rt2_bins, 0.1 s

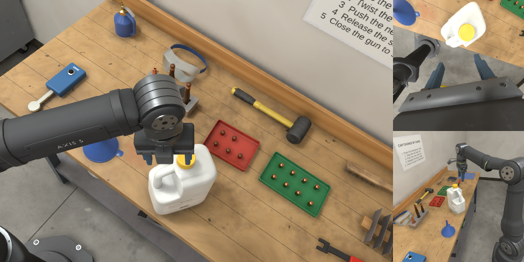R 424 -334 353, 9 -10 -99, 56 -82 13, 72. Camera 162 -475 1009, 47 17 -86, 56 -82 14

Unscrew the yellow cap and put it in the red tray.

0 142 125 121 136 132 108 88
